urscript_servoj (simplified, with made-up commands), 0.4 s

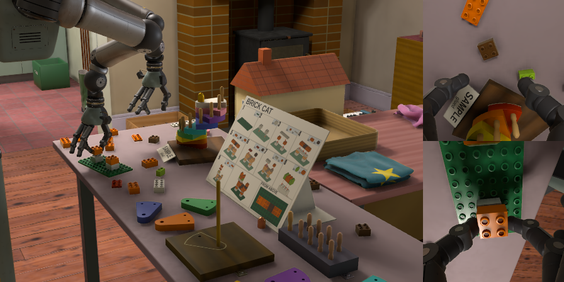R joints 69 -11 -115 92 -70 -17 -4, 271 100 57, -7 -3 -100, -95 -30 7, 25, tips 0 -23 144, 23 78 145, 0 20 145, -23 78 145. L joints 84 36 -110 87 -66 -4 -21, 541 223 131, -1 -1 -100, 96 29 -1, 54, tips 0 37 145, 23 -102 129, 0 -35 147, -23 -101 131. Torso joints 865. Base. Camera -237 -1872 757, 41 85 -32, 90 -44 -1
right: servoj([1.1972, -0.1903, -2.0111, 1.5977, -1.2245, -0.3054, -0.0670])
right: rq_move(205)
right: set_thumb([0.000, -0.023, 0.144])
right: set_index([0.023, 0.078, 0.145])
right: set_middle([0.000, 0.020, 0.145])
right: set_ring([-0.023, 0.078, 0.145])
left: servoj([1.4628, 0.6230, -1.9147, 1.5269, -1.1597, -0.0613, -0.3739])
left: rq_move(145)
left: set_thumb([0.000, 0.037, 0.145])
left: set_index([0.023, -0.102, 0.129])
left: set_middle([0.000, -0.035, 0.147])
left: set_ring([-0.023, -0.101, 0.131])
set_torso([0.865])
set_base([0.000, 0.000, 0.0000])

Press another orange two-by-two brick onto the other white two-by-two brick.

right: servoj([1.1861, -0.2066, -2.0276, 1.5814, -1.2142, -0.3392, -0.0549])
right: rq_move(234)
right: set_thumb([0.000, 0.001, 0.133])
right: set_middle([0.000, -0.015, 0.127])
left: set_ring([-0.023, -0.103, 0.128])
set_base([0.000, 0.000, -0.0002])
